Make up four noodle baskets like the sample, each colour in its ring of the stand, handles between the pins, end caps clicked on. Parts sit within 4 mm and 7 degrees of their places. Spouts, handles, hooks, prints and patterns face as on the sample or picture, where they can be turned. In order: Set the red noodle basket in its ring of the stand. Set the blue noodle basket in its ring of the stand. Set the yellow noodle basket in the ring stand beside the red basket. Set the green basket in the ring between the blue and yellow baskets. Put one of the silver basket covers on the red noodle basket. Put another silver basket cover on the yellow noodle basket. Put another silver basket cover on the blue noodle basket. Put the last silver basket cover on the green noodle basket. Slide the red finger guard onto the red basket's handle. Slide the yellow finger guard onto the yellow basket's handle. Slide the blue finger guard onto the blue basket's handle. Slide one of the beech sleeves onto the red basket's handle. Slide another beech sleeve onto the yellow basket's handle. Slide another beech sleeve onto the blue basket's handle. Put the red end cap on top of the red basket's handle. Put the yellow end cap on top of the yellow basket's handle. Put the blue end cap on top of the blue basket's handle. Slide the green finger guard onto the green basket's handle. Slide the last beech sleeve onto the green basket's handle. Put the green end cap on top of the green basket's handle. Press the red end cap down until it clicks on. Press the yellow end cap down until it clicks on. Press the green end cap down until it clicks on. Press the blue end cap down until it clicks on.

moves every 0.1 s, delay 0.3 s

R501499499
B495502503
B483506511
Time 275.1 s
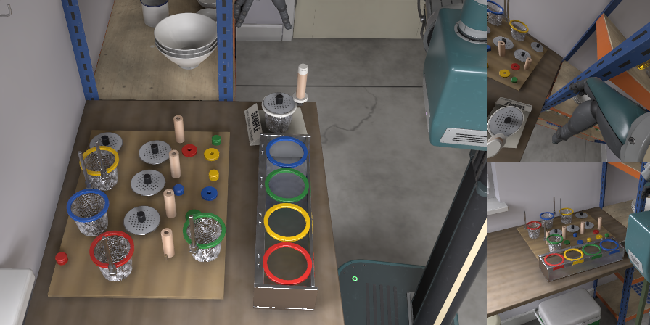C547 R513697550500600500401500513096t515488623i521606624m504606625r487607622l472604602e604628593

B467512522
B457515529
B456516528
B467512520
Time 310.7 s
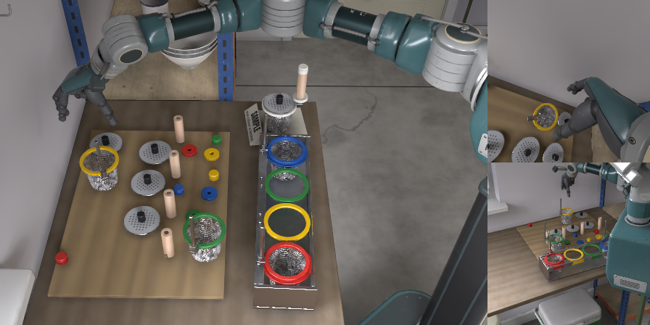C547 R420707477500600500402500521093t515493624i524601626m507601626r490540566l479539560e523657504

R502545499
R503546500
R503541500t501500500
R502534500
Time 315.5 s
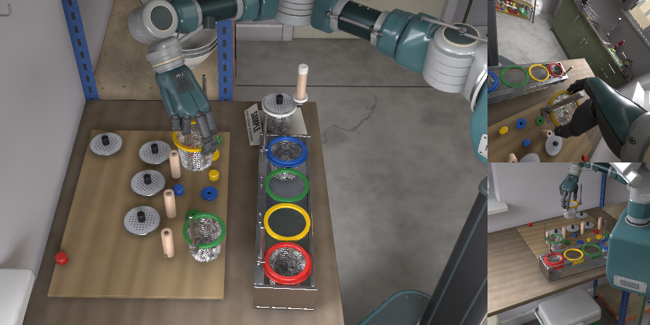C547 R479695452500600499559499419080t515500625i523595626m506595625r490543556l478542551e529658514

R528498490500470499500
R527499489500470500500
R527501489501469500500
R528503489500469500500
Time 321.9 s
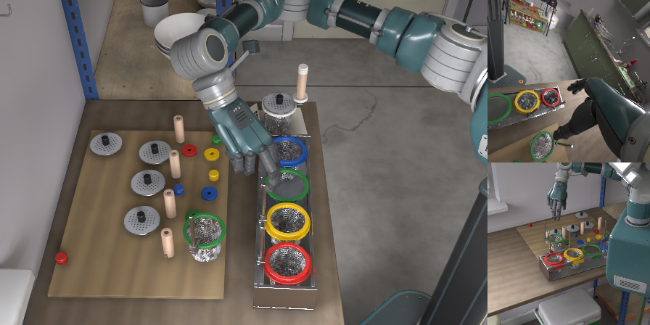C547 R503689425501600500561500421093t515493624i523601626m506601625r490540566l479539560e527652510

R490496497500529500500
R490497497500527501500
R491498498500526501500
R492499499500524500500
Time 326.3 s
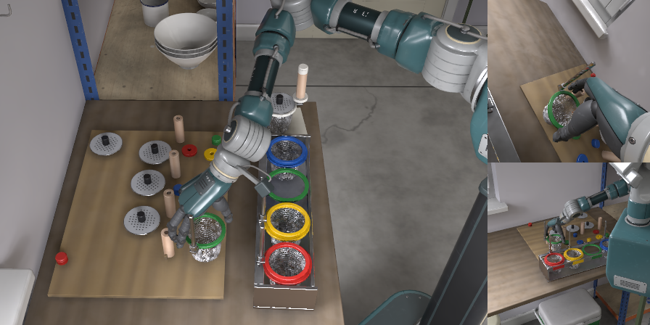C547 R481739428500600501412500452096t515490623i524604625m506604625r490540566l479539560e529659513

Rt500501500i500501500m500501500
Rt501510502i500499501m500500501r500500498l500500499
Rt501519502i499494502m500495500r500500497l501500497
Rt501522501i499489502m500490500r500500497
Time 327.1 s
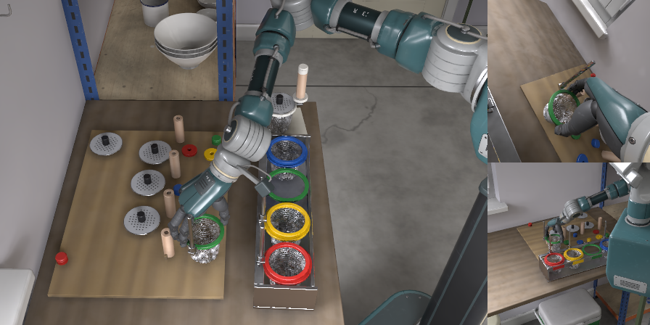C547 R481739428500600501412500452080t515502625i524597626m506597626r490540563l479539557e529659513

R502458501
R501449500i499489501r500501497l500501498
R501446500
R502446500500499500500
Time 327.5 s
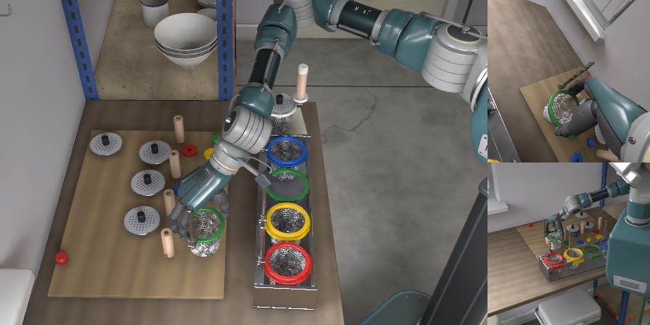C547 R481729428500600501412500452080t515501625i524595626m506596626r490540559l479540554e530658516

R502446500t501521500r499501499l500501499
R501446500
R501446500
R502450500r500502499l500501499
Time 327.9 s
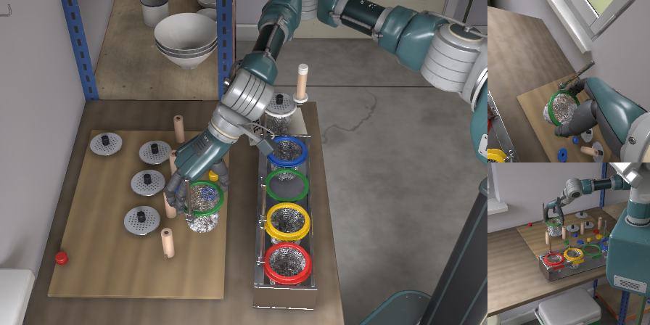C547 R481707428500600500413500451080t514501625i524595626m506596626r490541557l478541552e533656518

R502457500500499499500
R502467500e499491497
R501479500
R501489500
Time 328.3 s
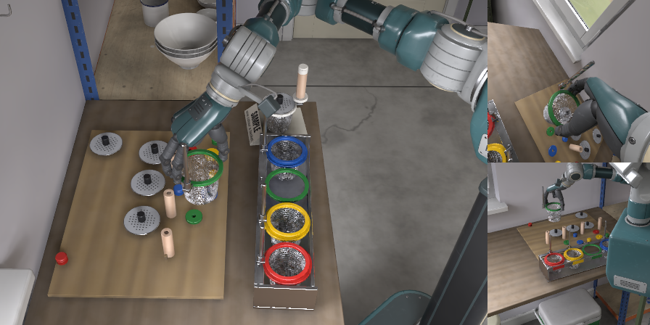C547 R481688429500600500413500451080t515501625i524595626m506596626r490543556l478542551e532653517

R502496500
hold
hold
hold
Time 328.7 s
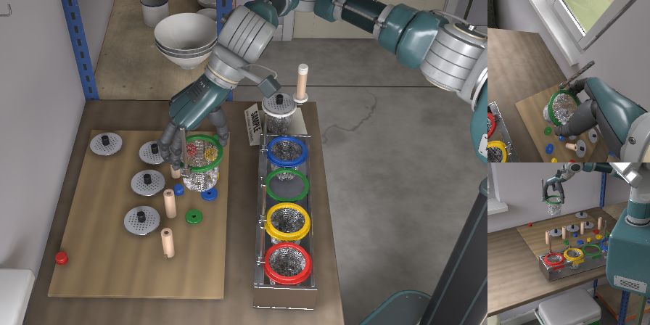C547 R481682429501600500413501451080t515501625i524595626m506596626r490543556l478542551e531651516

B500500498
B501502491
B502504480
B503507468
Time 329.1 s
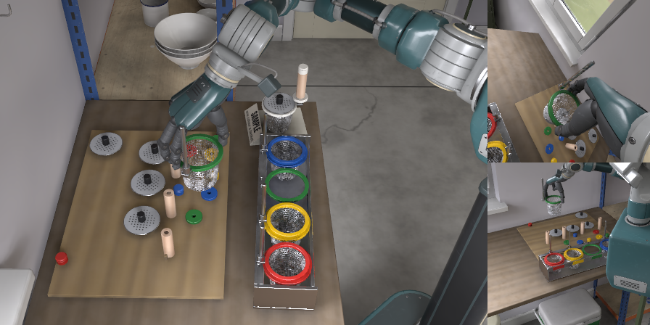C547 R481682429501600500413501451080t515501625i524595626m506596626r490543556l478542551e531651517

R502499499 B504508458
B506510449
B507512441
B508514433
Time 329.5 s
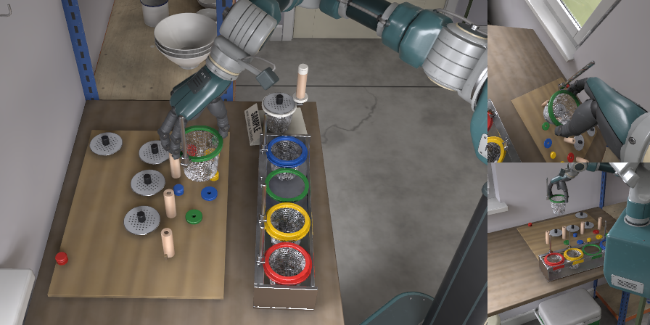C547 R481682438501600500409501458080t515501625i524595626m506596626r490543556l478542551e538651522

B508515427
B509516421
B510516417
B510517414
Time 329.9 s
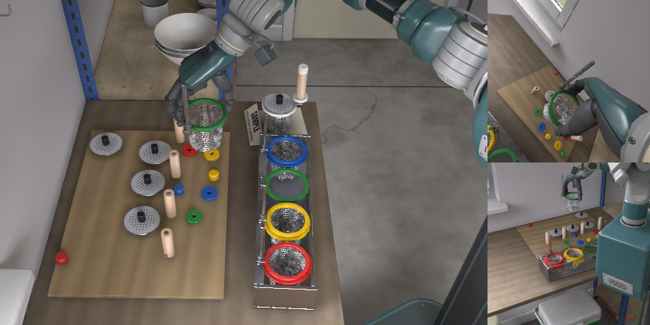C547 R484682460501600500403501475080t515501625i524595626m506596626r490543556l478542551e555651532

B510517413
B510517413
B510517414
B510516417
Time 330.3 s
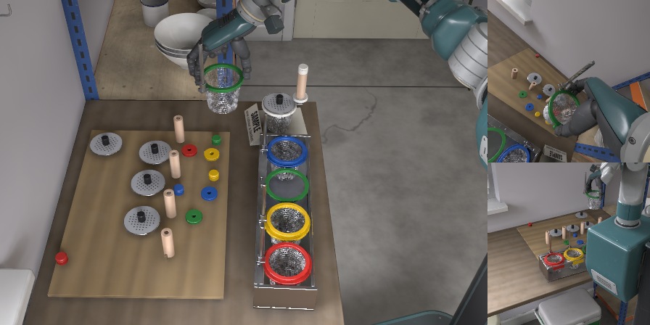C547 R494682488501600500400501498080t515501625i524595626m506596626r490543556l478542551e580651541

B509516422
B509514428
B507513434
Rt502521500 B507511442
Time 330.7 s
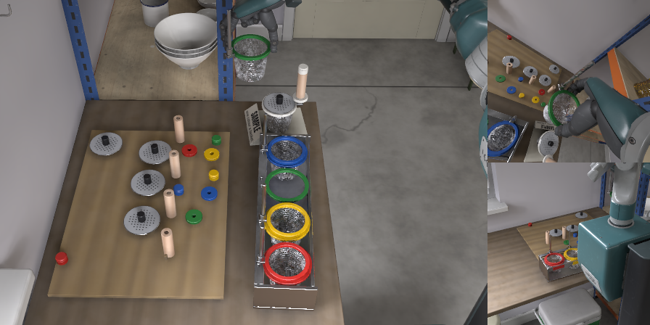C547 R509682512501600499402501522080t515501625i524595626m506596626r490543556l478542551e605651544

B505510450
B504508460
B503506470
B502504482
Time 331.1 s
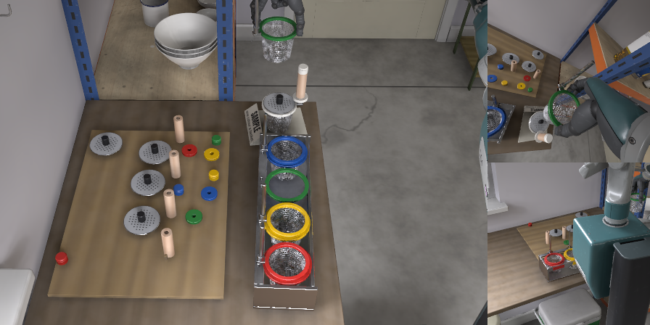C547 R524682527501600499407501538080t515501625i524595626m506596626r490543556l478542551e624651542

hold
hold
hold
hold
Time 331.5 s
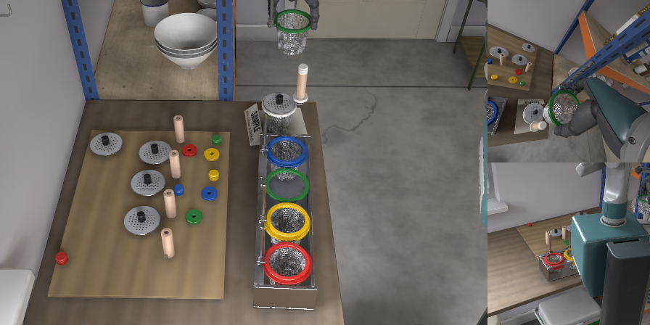C547 R530682531501600499410501543080t515501625i524595626m506596626r490543556l478542551e630651540

hold
R500498486500501500500
R500498473500503500500
R499499457501505500500
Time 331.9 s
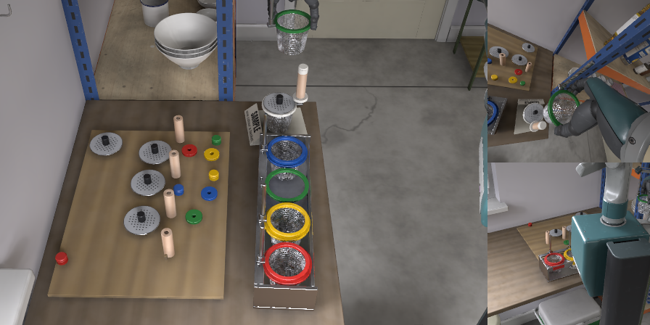C547 R529682531501600499410501543080t515501625i524595626m506596626r490543556l478542551e630651540

R498502448501506500500
R498506442500506500500
R498509442500507500500e466486496
R498512442500507500500
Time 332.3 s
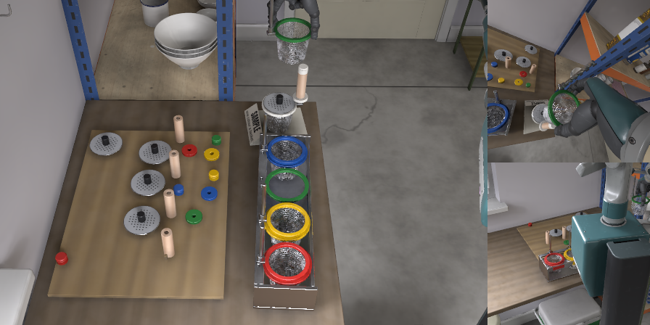C547 R528682517500600500412500548080t515501625i524595626m506596626r490543556l478542551e624649540

R498514443500507500500
R498518443500507500500
R498519444500507500500t500521500i498488501m501491499e447489482
R498521445500506500500e445490476
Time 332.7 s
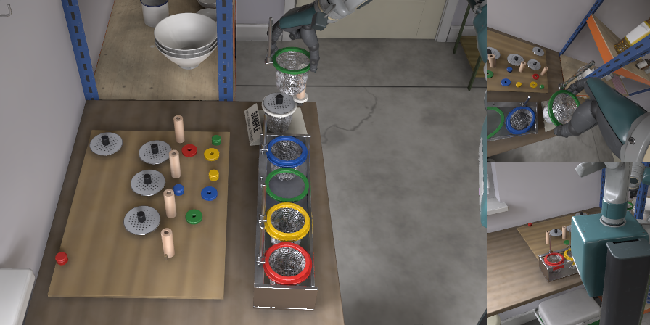C547 R527687494500600500417500556080t515501625i524595626m506596626r490543556l478542551e607643538

R499524446500506500500
R499531451500505500500
R499536458500505500500
R499540470499504500500
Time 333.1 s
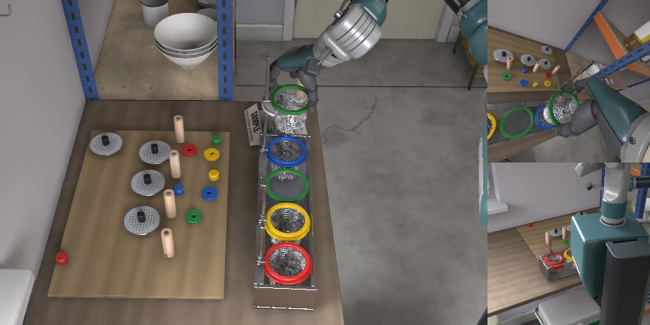C547 R526696472500600500423500563080t515501625i523595626m507596625r490543556l478542551e584639528

R500539482
R501529492e490515493
R501517497e496507497
R501507498
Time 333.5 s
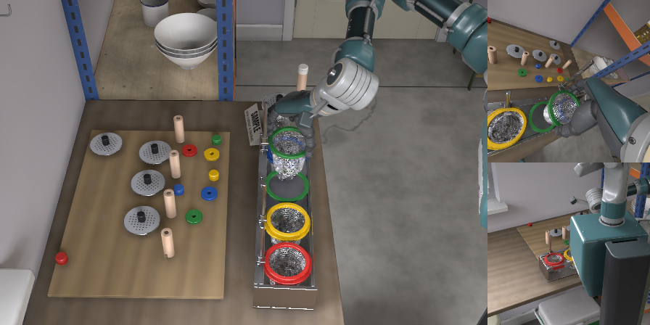C547 R525711459500600500426500567080t515501625i523595626m507596625r490543556l478542551e569647519

hold
hold
R500499499
hold
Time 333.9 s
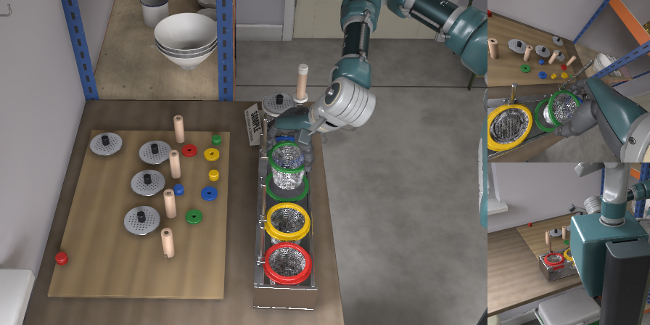C547 R525716458500600500426500567080t515501625i523595626m507596625r490543556l478542551e567649518

hold
hold
hold
hold
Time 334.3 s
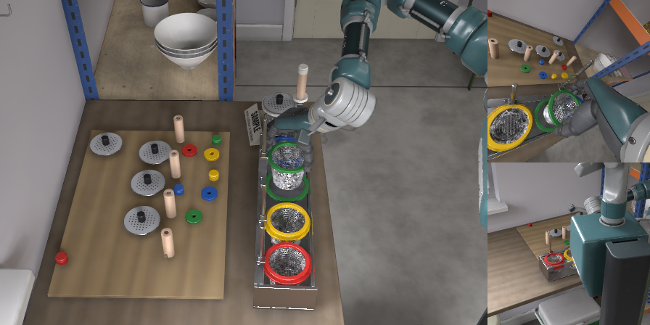C547 R525716458500600500426500567080t515501625i523595626m507596625r490543556l478542551e568649518

hold
hold
R500509498500501501500
R501518498500502501500
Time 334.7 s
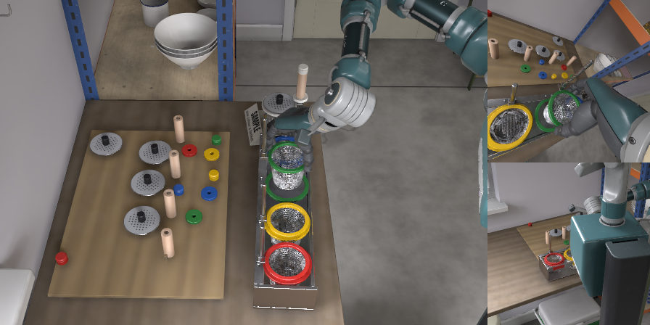C547 R525716458500600500426500567080t515501625i523595626m507596625r490543556l478542551e568649518

R501528498
R501531499
R501532499e497516499
R501528499
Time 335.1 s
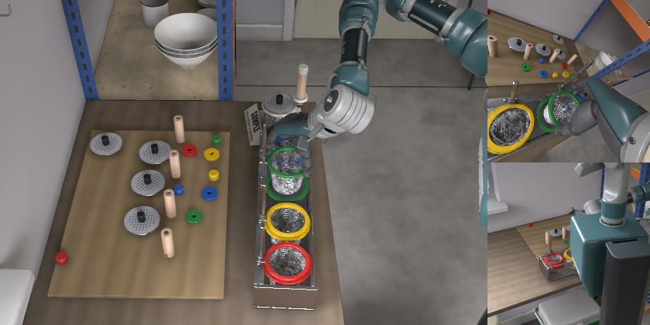C547 R525723458499600500427500569080t515501625i523595626m507596625r490543556l478542551e566653517

R501519498
R501512498
hold
R501501499
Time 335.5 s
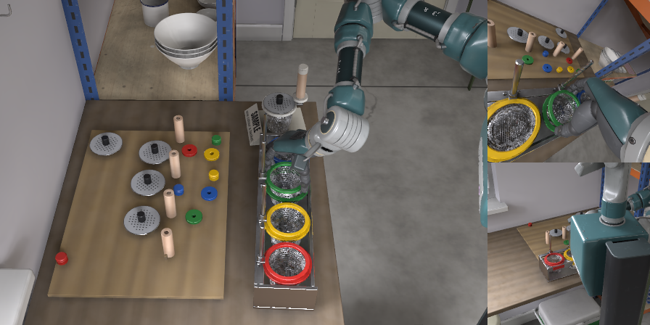C547 R525733458500600500427500568080t515501625i523595626m507596625r490543556l478542551e565658516

hold
hold
R501500499t500510501i500494501m500495500
R500501499t501500500i500499500m500499500
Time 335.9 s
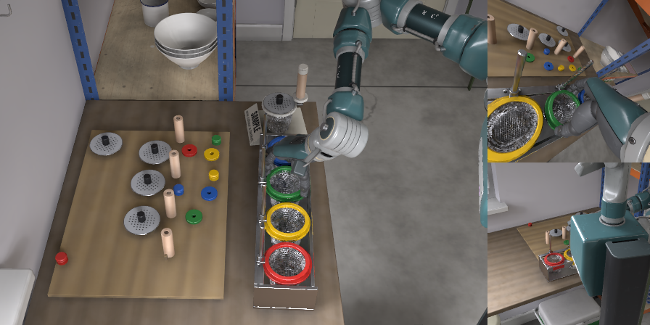C547 R525735458499600500427500569080t515501625i523595626m507596625r490543556l478542551e565660516

Rt500499500i500501500m500501500
R501501498t500499500i500502500m500502500
Rt500499500i500503500m500503500
R501500499t500498500i500503500m500503500
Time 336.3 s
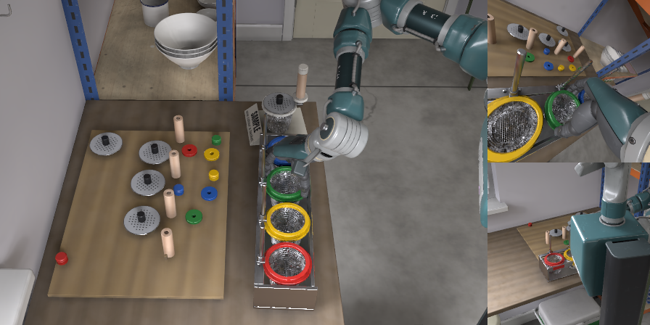C547 R525736458499600500427500569083t515498625i524596626m507596625r490543556l478542551e565660516

R500499499499500500500t500497500i500503500
R501496499i500503500
R501486499i499503500m500501500
R501475499t500499500i500501500r500499501l500499501
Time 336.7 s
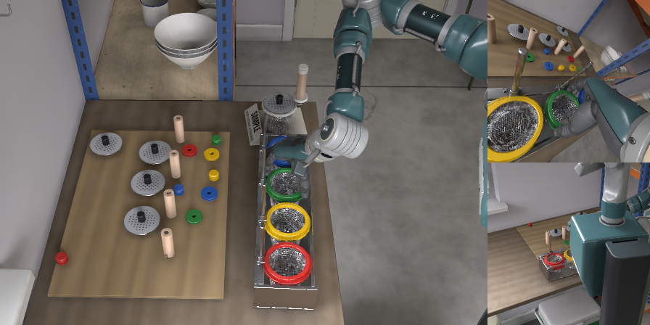C547 R525736458499600500427500568086t515498625i523598626m507600625r490543556l478542551e565660516

R500462499t500498500i500499500r500500503l501498504e505477504
R498457499501500500500r500499505l500499503e504473502
R494463500r500497505l501498505e504476502
R489476499r500498505l500500503
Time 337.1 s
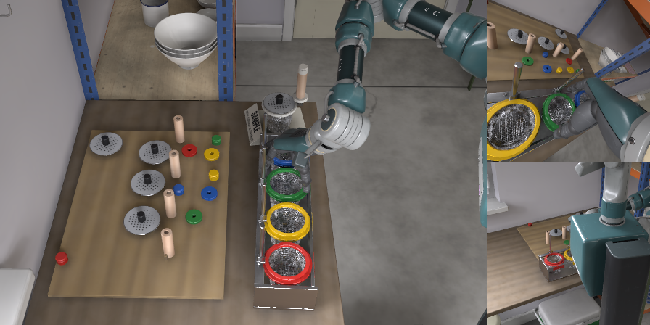C547 R525727458499600499427500569091t515494625i523600626m507601625r490543557l478541552e566655517

R481483496501500499500r500499505l500500503
R475486492t500499500r500500502l500500502
R477488492r500500502
R485493494
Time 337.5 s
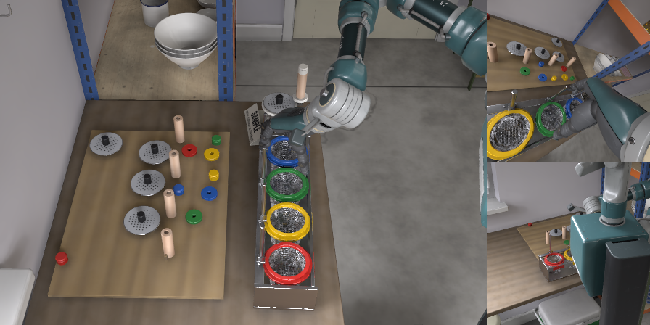C547 R521716459499600499427500569092t515493625i523600626m507601625r490540563l478540557e567649518

R494496497l501500501
hold
hold
Rl500499501
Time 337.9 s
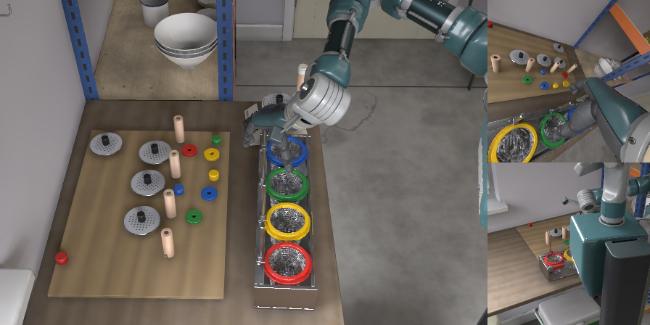C547 R513712456500600500427500569093t515493624i523600626m507601625r490540566l478540558e563647514

hold
hold
hold
Ri499501500m499494500
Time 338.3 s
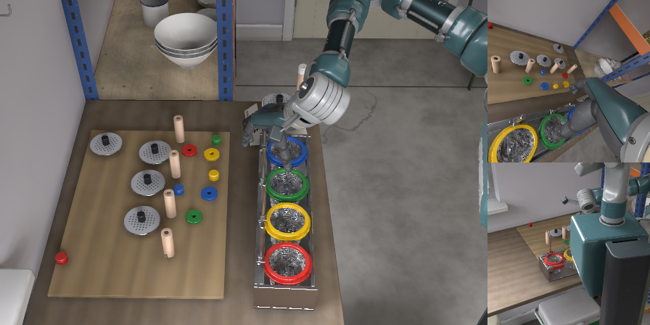C547 R513712456500600500427500569093t515492624i523600626m507601625r490540566l479539560e563647514

Rt500498499i496503499m498472493
Rt501497499i494504498m499450472
Rt501496499i494503498m500454457
Rt500497499i496504498m503475463
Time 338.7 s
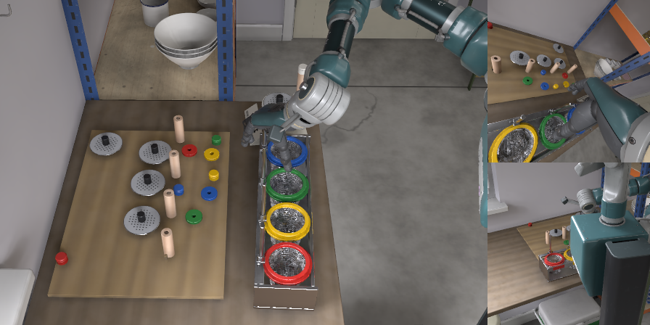C547 R513712456500600500427500569089t515492624i522602625m505589624r490540566l478539560e563647514

hold
Rm500498493
Rm500500495
hold
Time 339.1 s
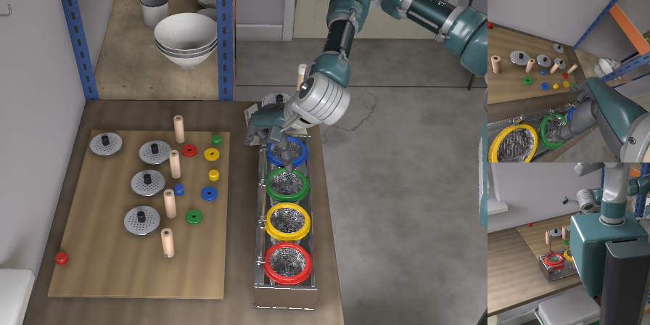C547 R513712456500600500427500569069t515488623i516601625m506544580r490540566l478539560e563647514

hold
R489499497t500504501i499500500
R475500495500499500500t500512501i500494500
R458502492500497500500t500517501i500489500e487500485
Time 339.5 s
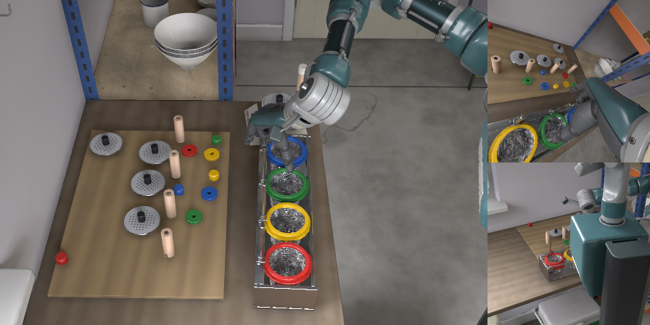C547 R513712456500600500427500569069t515488623i515601625m506544575r490540566l478539560e563647514

R449505491500496500500t500514501i500489500
R444508491500496500500t500513500i500490499
R444513491500497500500t500513500i500489500
R444517491500497501500t500511500i500488500e479515470
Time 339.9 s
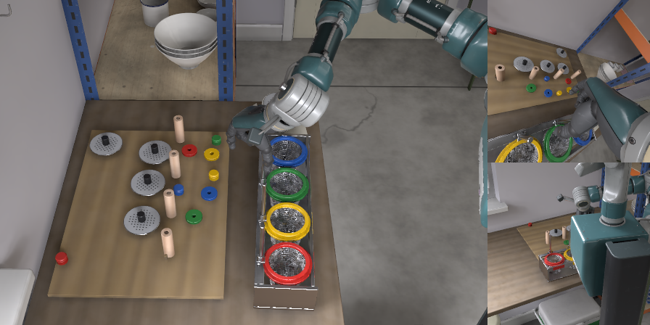C547 R501713455500600500426500567050t515502624i515592626m506544575r490540566l478539560e560647510

R445520490500497501500t500510500i500488500e479515466
R446522491500496501500t500509500i500489500e480517464
R447524491500496501500t500507500i500495500
R449529492500497502500t500502500i500496500
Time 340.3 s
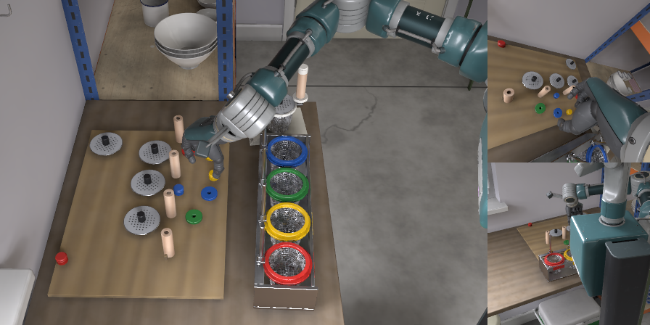C547 R479718452501600500423501563029t515517624i515578625m506544575r490540566l478539560e552651500

R452533492500497502500t500499500
R462536493t501505499i501492499m500500499r500500499l500500499
R473535495500498501500t500502500i499499500r500500501
R486528497t500505499i500495499r500500499
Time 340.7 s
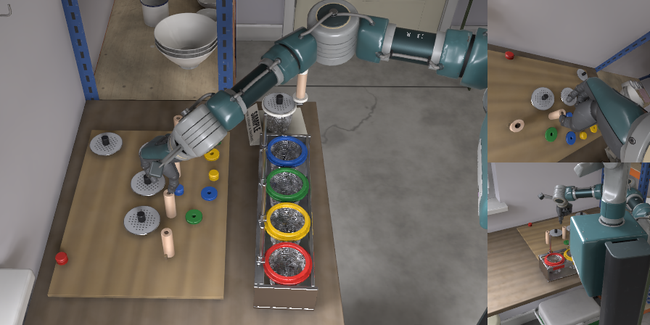C547 R455731449501600500419501559018t515523624i515570625m506543575r490540566l478539560e543663480

R495517499t499499500i499502500m500500501r500500501l501500500
R500508499t500499500
hold
hold
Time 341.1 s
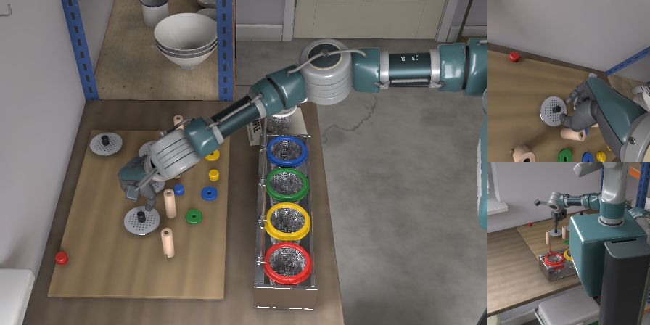C547 R447742448501600500418501558012t515527624i515565625m506543574r490540566l478539559e542672468

hold
hold
hold
hold
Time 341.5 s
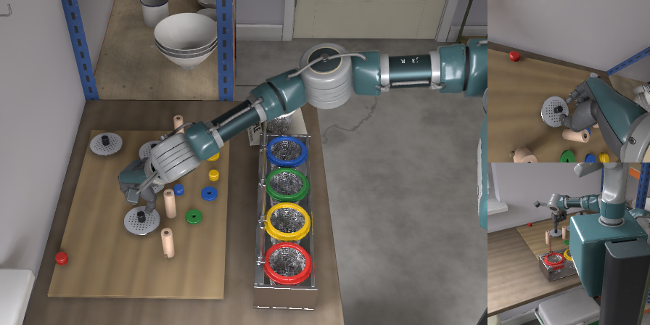C547 R447743448500600500418500558015t515526624i515568625m506543575r490540566l479539559e542672468

R502499500
hold
R502499500
hold
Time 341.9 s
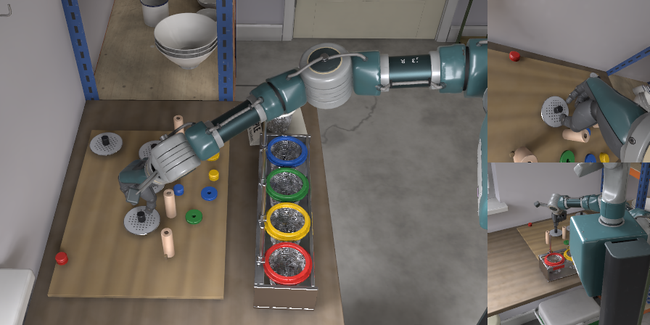C547 R447743448500600500418500558015t515526624i515568625m506543575r490540566l479539559e542672468

hold
R500509497e501514489
R499519496501501501500e503522482
R500522496e503521481
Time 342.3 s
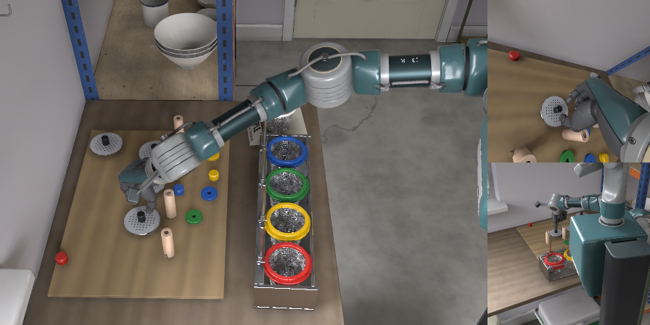C547 R447743448500600500418500558015t515526624i515568625m506543575r490540566l479539559e542672468

R500514498
R501507499
hold
hold
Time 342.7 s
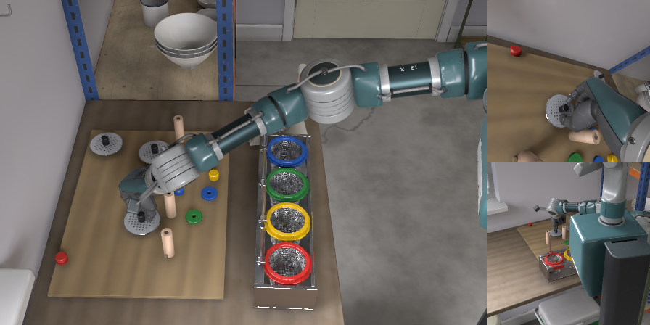C547 R447749447500600501419499558015t515526624i515568625m506543575r490540566l479539559e542678464

hold
hold
Rt500505500i500496500
Rt500510500i501490500
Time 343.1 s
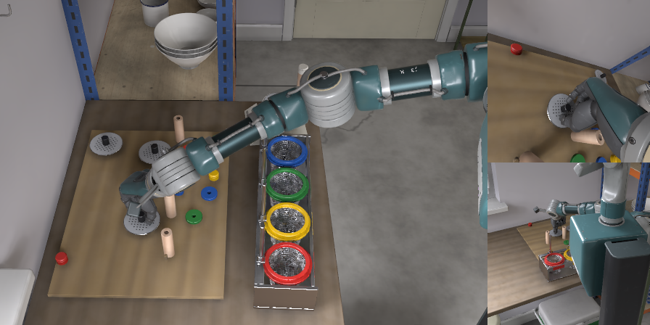C547 R447751447499600501419499558015t515526624i515568625m506543575r490540566l479539559e543679463

Rt500503500i500497500m500500499r500500499
hold
Rt500501499i500497499
Rt501507498i501492498m500500498r500500498l500501499
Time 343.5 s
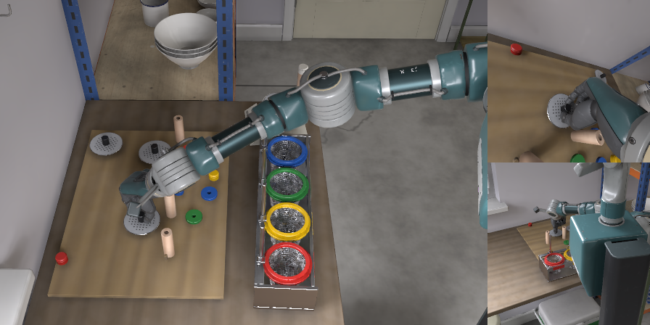C547 R447751447499600501419499558006t515532624i516562625m506543574r490540566l479539559e543679463

Rt501512497i502488497m500500497r500500497l500500497
Rt501512497i502489497m500500497r500500497l501500497
R502493500m500500497r500500497l501500497
R502481500m500500497r500500497
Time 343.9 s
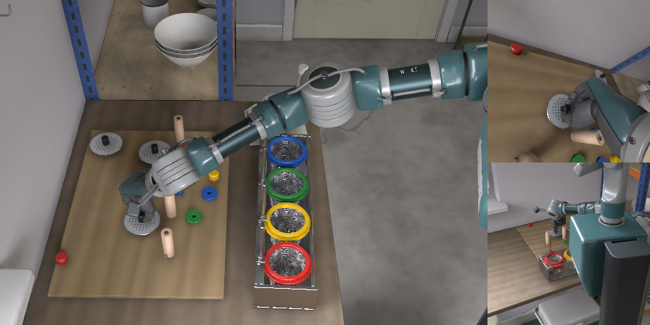C547 R447751447499600501419499558004t515532624i516560625m506544572r490540564l479539558e543679463

R502466500i501489496m500500497r500500497l500500498e499490513
R502453498m500500497r500500497l500500498e498483514
R506446497e497475517
R512443494m500500497r500501498l500501498e499473520
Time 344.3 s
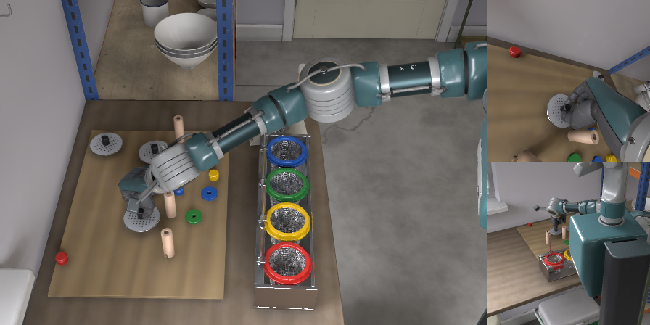C547 R447744447499600501419499558004t515533624i516560625m506544568r490540560l479539555e542677466

R521446491e501474523
R529450488m500500497r500501498
R536457486
R541461484m500501498r499501499l500501499
